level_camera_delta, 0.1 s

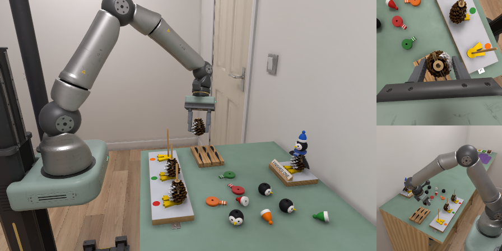R 39 343 876, -7 89 -44, -99 0 17, 54. Base. Camera 485, 0 35 94, 100 0 0

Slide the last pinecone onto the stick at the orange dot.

R445476500500500501494 B500500500
